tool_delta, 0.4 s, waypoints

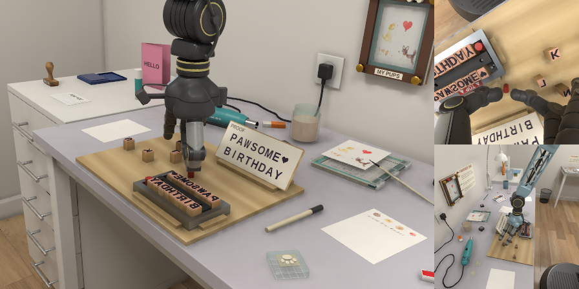R -34 360 777, 0 100 0, -20 0 98, 13, tips 0 -19 158, 30 124 157, 0 17 160, -30 124 157. Base. Camera 399, 2 38 92, 100 -5 0

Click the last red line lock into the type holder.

R500499509501500500501t500500500i500500500m500500500r500499500 B500500500
